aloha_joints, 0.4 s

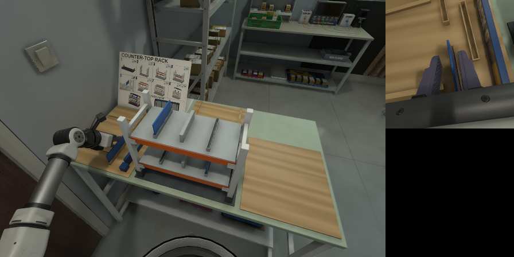R joints -89 67 83 92 97 56 24, 790 309 893, 66 -24 -71, -34 -94 -1, 26. Torso joints 673. Base. Head -2 45. Camera 251 -3 1468, 71 -3 -70, -4 -100 0
[-1.547, 1.168, 1.441, 1.608, 1.687, 0.971, 0.414, 0.24, 0.673, 0.000, 0.000, 0.000, -0.040, 0.781]

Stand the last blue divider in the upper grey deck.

[-1.511, 1.123, 1.475, 1.552, 1.732, 0.909, 0.435, 0.24, 0.673, 0.000, 0.000, 0.000, -0.040, 0.783]
